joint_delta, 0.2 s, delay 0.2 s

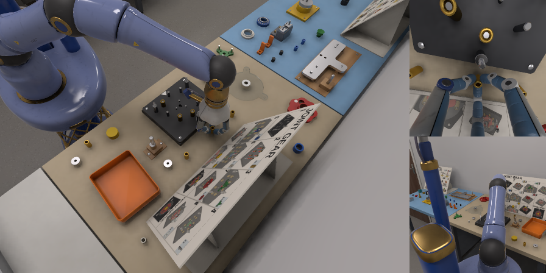R joints -38 54 5 57 -4 69 -43, 522 391 873, -1 0 -100, 10 100 0, 10, tips 0 -12 146, 11 7 146, -12 7 146. Torso joints 480. Base. Camera 810 146 1517, -38 29 -88, 56 83 3

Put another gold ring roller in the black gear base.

R494452505506500541505490t500507497i491494495m508495496
